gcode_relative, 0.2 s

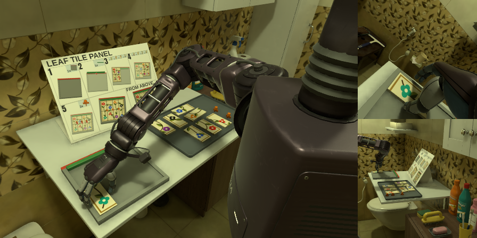R 421 -172 36, 10 10 -99, 69 71 14, 54, tips 13 7 105, 20 73 106, 5 73 105, -8 34 55, -18 33 49. Base. Camera 209 248 577, 2 -83 -55, -100 -6 5

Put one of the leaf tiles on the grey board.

G91 G1 X-2.4 Y-12.7 Z13.6 A-0.2 B-0.2 C-5.0 S55.1
M100 (thumb) -0.3 -1.7 -0.1
